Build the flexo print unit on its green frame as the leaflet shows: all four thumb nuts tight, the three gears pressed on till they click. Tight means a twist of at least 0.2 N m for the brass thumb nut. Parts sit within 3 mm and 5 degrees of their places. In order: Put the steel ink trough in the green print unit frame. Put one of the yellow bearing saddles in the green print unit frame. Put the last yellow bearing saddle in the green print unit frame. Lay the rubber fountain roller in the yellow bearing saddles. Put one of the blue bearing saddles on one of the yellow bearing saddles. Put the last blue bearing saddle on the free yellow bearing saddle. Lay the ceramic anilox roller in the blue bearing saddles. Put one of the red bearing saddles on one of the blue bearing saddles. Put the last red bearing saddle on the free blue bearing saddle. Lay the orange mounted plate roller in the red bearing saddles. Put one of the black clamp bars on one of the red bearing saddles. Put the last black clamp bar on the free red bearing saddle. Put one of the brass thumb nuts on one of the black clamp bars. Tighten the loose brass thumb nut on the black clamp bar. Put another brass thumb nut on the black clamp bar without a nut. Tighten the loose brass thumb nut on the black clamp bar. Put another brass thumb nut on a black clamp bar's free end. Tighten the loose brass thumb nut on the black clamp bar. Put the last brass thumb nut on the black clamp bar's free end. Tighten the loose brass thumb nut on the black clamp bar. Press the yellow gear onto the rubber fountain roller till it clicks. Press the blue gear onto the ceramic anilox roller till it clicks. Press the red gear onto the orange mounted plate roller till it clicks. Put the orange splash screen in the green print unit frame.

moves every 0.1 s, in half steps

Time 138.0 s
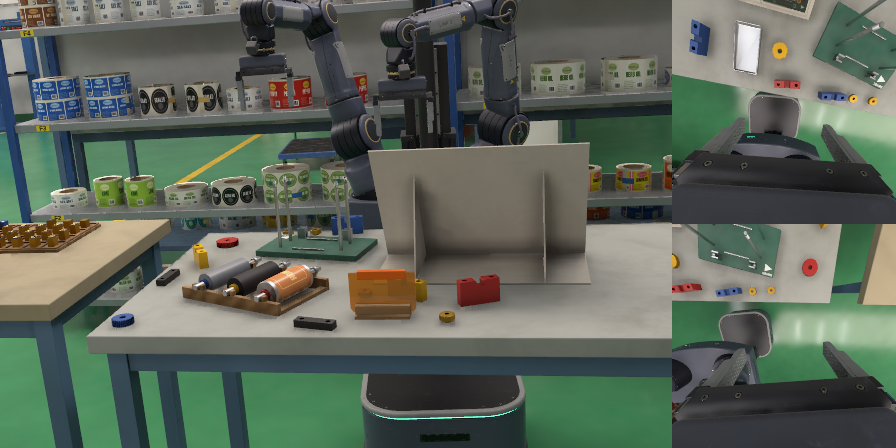C515 R450564785500600500400500508110e485514855 L533582756500600500400500508110e596515801

R502498503 L501498502
R502494503 L501494502
R501484502e500486500 L502484503e500486500
R503472500e500470500 L502472503e501470502
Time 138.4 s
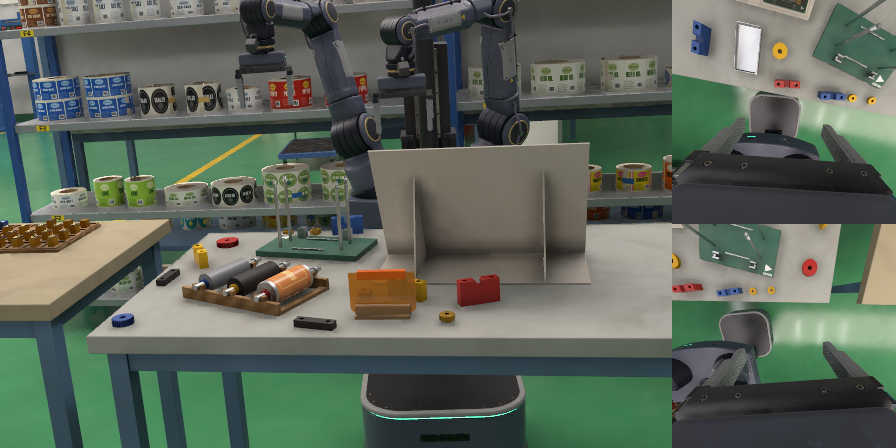C515 R450561785500600500400500508110e485513855 L533580756500600500400500508110e596514801

R504458502e500458500 L502460503e500458500
R502450503e500458500 L504450502e500458500
R502446503e500458500 L503446500e501458502
R501452502e500458500 L501452502e500458500
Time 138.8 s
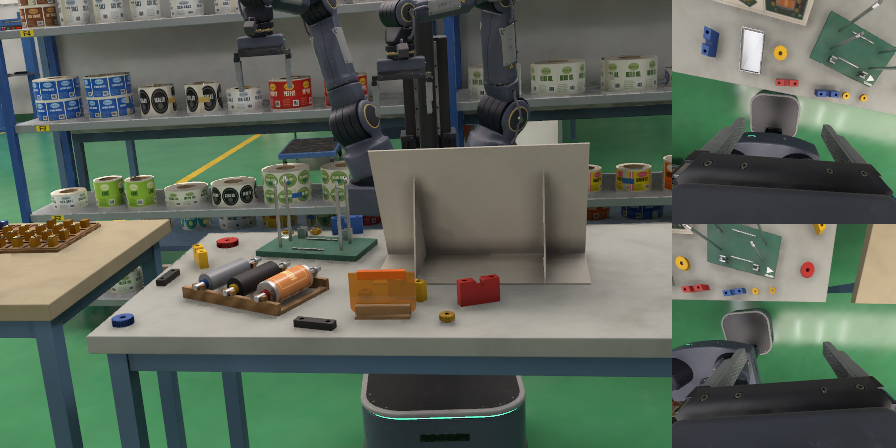C515 R450551785500600500400500508110e485504855 L533569756500600500400500508110e596505801

R501458502e500458500 L501458502e500458500
R501456502e500458500 L503456500e500458500
R504456502e500460500 L502456503e501458502
R504456502e500458500 L502458503e500458500
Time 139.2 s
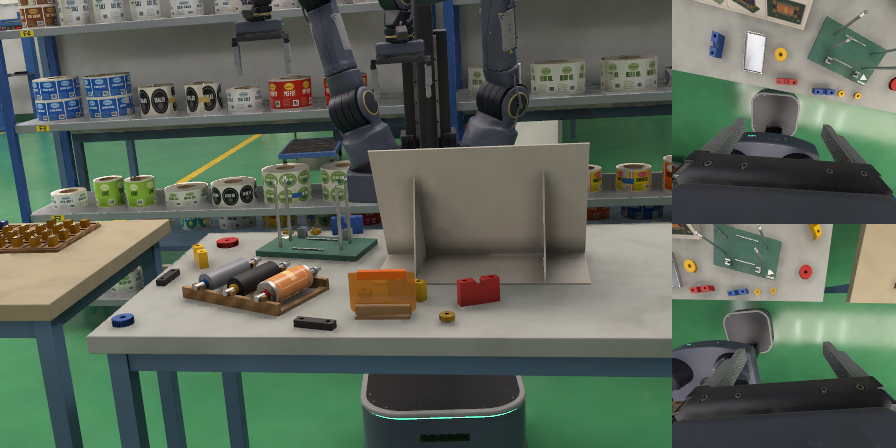C515 R450542785500600500400500508110e484495854 L533560756500600500400500508110e596495801

R502458503e500458500 L502458503e500458500
R501456502e500458500 L503458500e500458500
R501458502e500460500 L501458502e500460500
R504460502e500460500 L502460503e500460500
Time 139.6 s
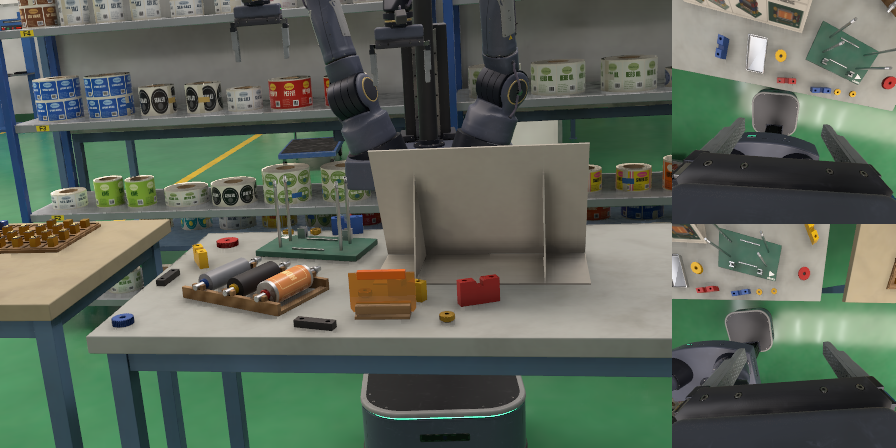C515 R450533785500600500400500508110e484486854 L533551756500600500400500508110e596487801

R502464503e501460502 L502464503e502460499
R502474503e501462502 L504474502e499462498
R501486502
R504496502
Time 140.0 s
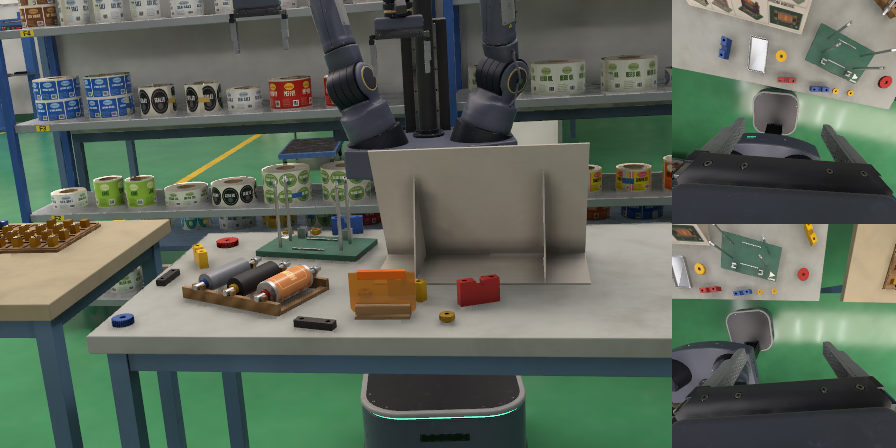C515 R450529785500600500400500508110e485479855 L533547756500600500400500508110e596479801

L501498502
hold
hold
R523514491500500500482 L534502496
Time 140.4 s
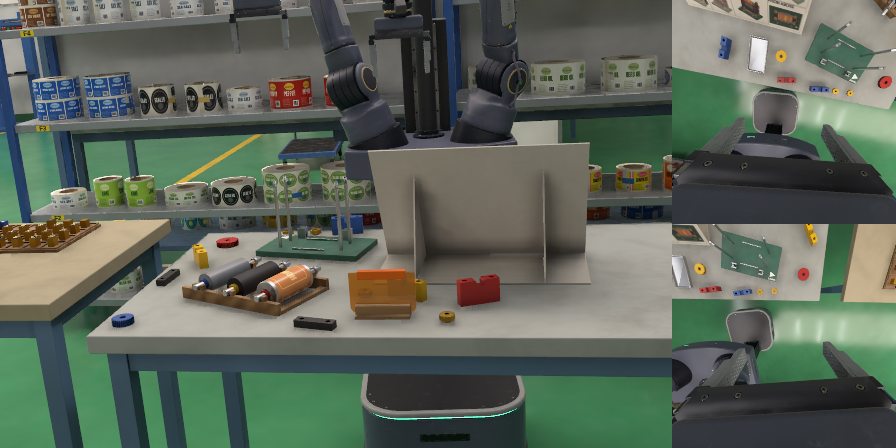C515 R451529785500600500400500508110e485479855 L533547756500600500400500508110e596480801

R545536477 L568508488
R568554464503502500500 L600514482
R582566456504504499500 L621516477
R587572453504502499500 L629516477
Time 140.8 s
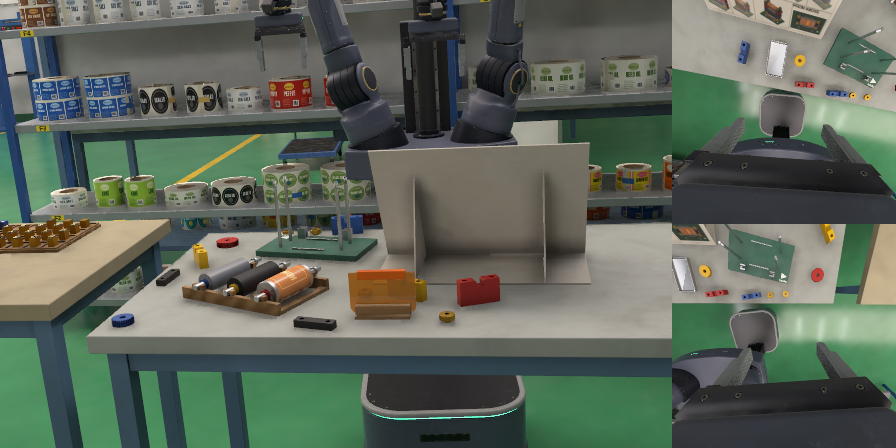C515 R465542776500600503401500510092e482479852 L555550751500600500400500508110e609478804

R587574453503502500500 L630516476
R590576450503502500500 L633518476
R590576450502502499500 L633518476
R587574453503502498500 L627516475
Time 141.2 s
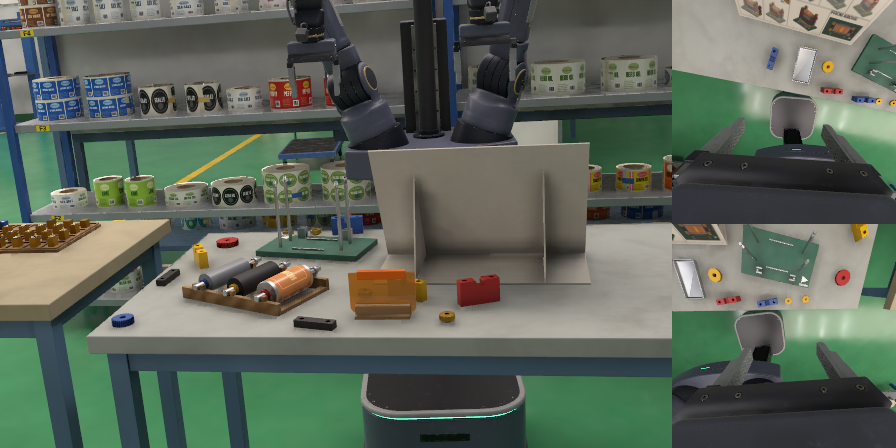C515 R484559765500600506401500511092e476480839 L583554745499600500400499508110e621478810

R587574453503504498500 L629516477
R587574450 L630518476
R589576449502502499500 L632518474
R587574450503502500500 L629516477
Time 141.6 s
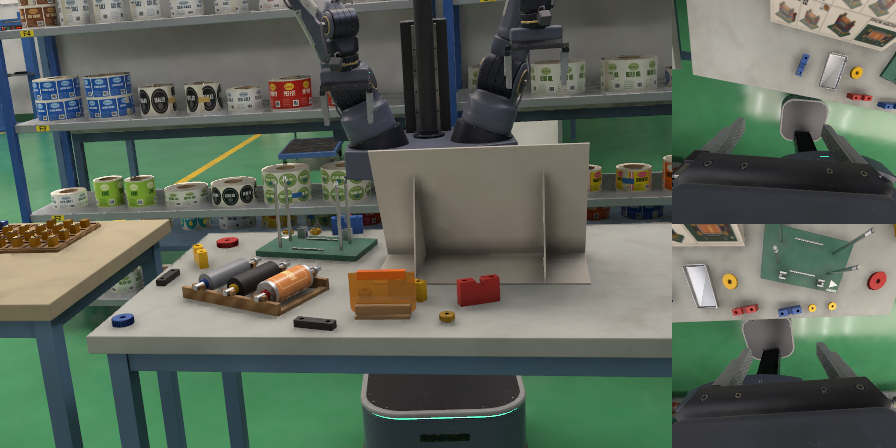C515 R503575754501600509401500513092e471484817 L611559739500600500400500508110e627479813

R587576450504502499500 L629516477
R587574453503502498500 L617516478
R585574451502504499500 L602514481
R584574449502504499500 L575510488
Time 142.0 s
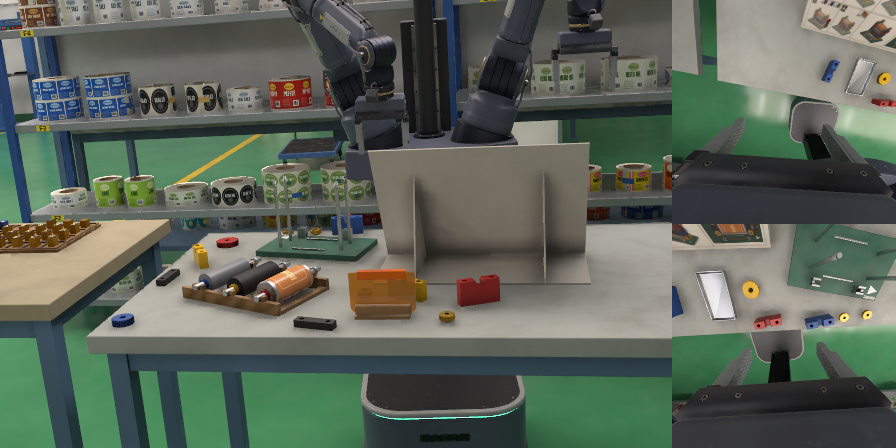C515 R522592743501599512401499516092e477493792 L636562734500600500400500508110e629480810

R584576449502502499500 L551506493
R583574451502502499500e554566410 L524502495
R587576450502502499500 L507498500
R583574451502502499500
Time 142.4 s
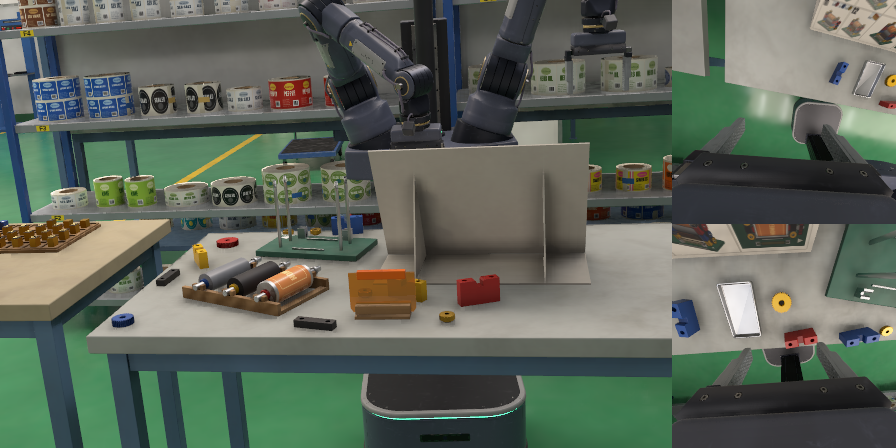C515 R541609732502599515401499517092e489507772 L641563733500600500400500508110e630481808

R583574451502502499500
R575566454502502499500
R564556462502502499500
R546542472
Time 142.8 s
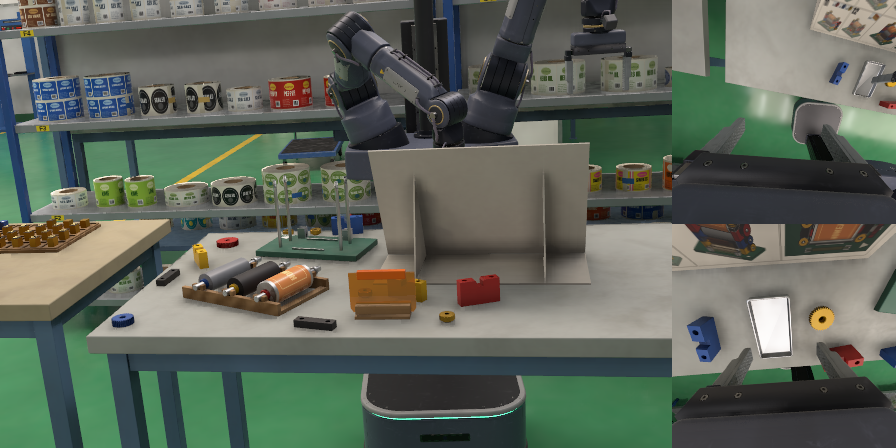C515 R556623723502598517402499519092e505523760 L641563733500600500400500508110e630481808

R529528479499502498500
R513512488
hold
hold
hold
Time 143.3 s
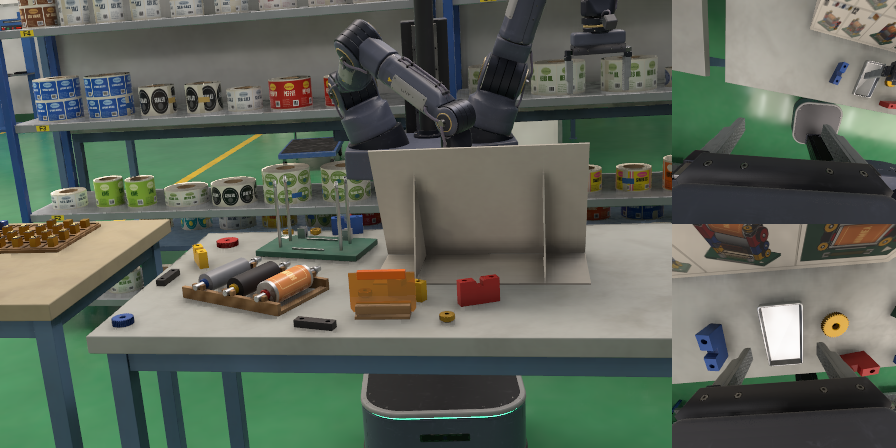C515 R559625721503599517402500519092e509528758 L641563733500600500400500508110e630481808

hold
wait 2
R498496504 L496496505
hold
hold
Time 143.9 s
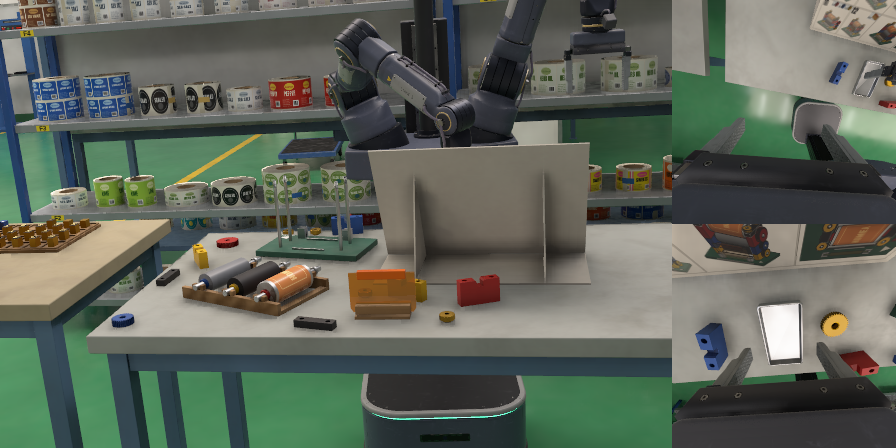C515 R559625721503599517402500519092e509527758 L640562734500600500400500508110e630481808

hold
R498518504500500500492
R500536507
R501546509
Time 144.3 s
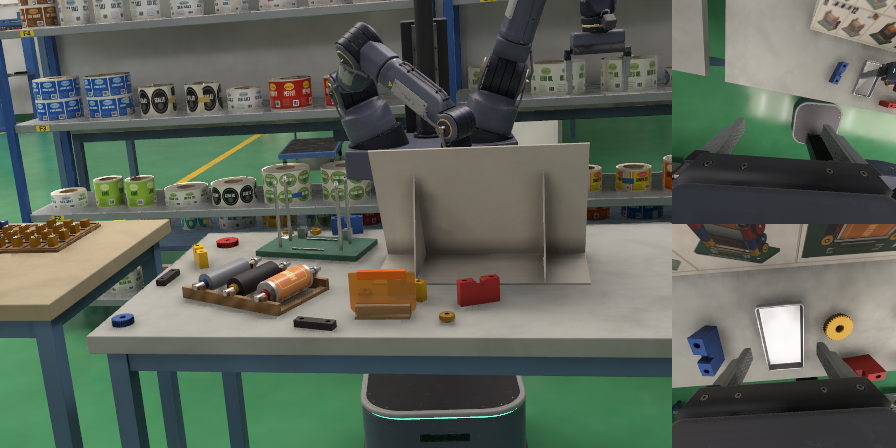C515 R559630722503599517402500519092e509529758 L640562733500600500400500508110e630481808

R501544509
R499536508
R497526507
R498514504
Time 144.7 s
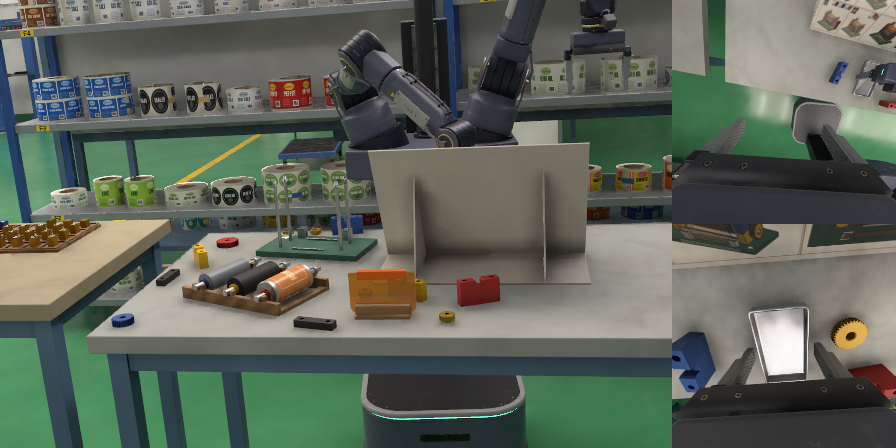C515 R560638723503599517402500519084e511534756 L640562733500600500400500508110e630481808

R500504503
hold
R500498503502498499460
R498498501502498499460
